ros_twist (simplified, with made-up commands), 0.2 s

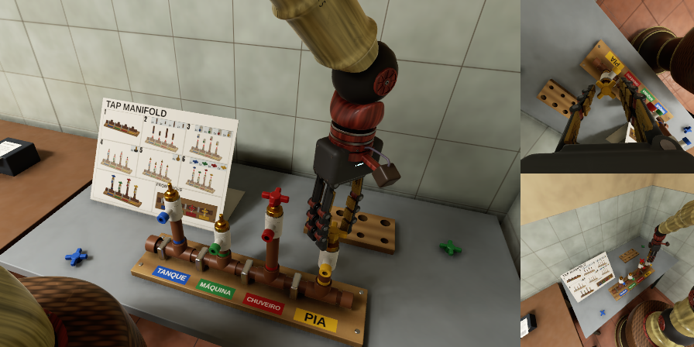R 250 -474 225, 0 1 -100, -43 90 1, 51. Base. Camera -177 -322 638, 82 -4 -57, -4 -100 2

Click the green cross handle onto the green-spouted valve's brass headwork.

twist: {linear: {x: 0.000, y: 0.001, z: 0.031}, angular: {x: 0.00, y: 0.00, z: 0.00}}
gripper: {position: 0.056}
cmd_vel: {linear: {x: 0.000, y: 0.000}, angular: {z: 0.00}}
